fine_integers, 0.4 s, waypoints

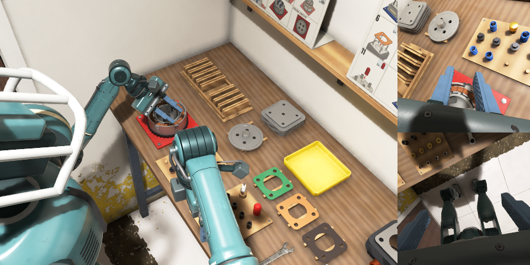R 349 -49 288, 0 0 -100, 0 -100 0, 110. L 422 388 116, 63 -32 -70, -75 -46 -47, 30. Base. Camera 214 -482 1047, 21 63 -75, 95 -32 0
34925,-4866,28785,31415,2,-5,11000,42242,38760,11602,-23360,15742,-11691,3036,0,0,0

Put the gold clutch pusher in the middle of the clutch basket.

34882,-4759,28796,31412,7,0,11000,42858,34502,11754,-20201,21232,-9269,3036,-68,-13,0
